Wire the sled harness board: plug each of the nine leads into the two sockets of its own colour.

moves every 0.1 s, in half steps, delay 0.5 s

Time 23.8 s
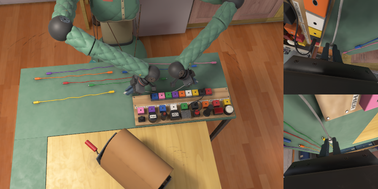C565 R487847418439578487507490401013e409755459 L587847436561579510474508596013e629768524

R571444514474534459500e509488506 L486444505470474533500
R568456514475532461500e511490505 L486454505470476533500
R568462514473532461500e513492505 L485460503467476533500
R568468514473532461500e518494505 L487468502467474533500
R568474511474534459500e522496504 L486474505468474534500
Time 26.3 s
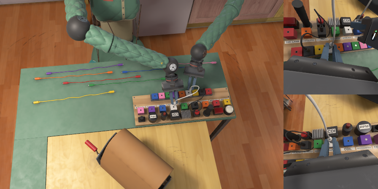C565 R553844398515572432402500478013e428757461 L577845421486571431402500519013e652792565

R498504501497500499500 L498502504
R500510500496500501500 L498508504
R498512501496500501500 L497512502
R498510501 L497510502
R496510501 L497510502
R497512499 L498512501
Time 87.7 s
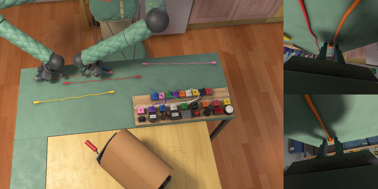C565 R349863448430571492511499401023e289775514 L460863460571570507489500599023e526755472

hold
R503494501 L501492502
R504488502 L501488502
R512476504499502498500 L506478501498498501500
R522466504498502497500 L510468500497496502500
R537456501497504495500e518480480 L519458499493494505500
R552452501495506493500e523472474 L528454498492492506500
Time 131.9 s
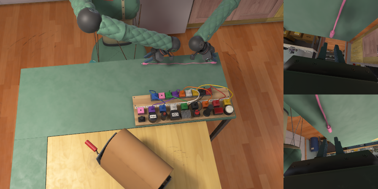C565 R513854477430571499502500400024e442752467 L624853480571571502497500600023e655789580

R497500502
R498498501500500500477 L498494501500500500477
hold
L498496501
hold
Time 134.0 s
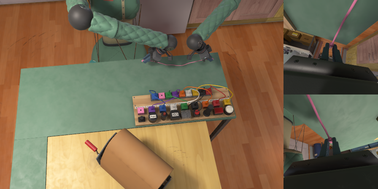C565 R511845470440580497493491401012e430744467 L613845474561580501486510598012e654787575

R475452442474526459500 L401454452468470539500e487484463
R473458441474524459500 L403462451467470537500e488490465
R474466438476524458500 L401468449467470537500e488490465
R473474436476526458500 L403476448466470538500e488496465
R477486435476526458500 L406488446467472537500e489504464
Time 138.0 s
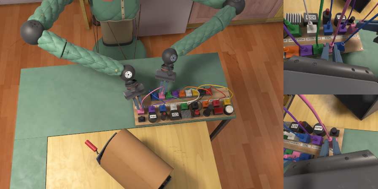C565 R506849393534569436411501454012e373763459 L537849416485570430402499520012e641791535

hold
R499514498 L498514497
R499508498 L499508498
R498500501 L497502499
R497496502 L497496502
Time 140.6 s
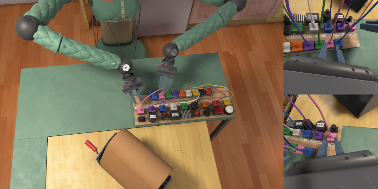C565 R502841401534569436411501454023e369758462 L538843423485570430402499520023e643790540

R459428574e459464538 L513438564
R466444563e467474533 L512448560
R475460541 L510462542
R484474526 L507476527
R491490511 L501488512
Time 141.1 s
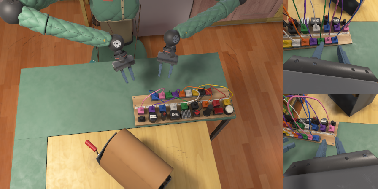C565 R491819423534569436411501454040e354743473 L539827434485570430402499521050e646785548

R496496505 L499496506
hold
hold
hold
hold
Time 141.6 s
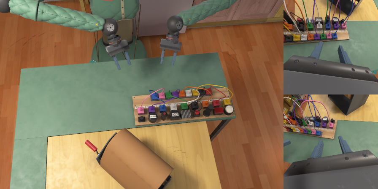C565 R484807435534569436411501454050e344736482 L542816445485570430402499521050e650783560

hold
hold
hold
hold
hold
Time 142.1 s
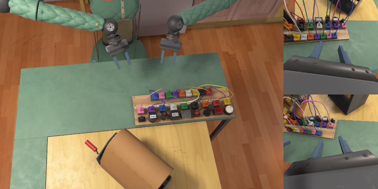C565 R484807435534569436411501454050e344736483 L542816446485570430402499521050e650783560

hold
hold
hold
hold
hold
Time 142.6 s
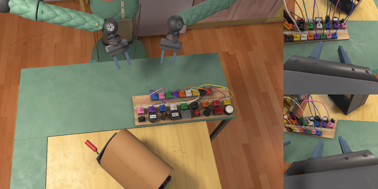C565 R484807435534569436411501454050e344736483 L542817446485570430402499521050e650783560

hold
hold
hold
hold
hold
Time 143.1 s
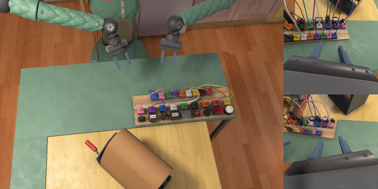C565 R484807435534569436411501454050e344736483 L542816446485570430402499521050e650783560

done
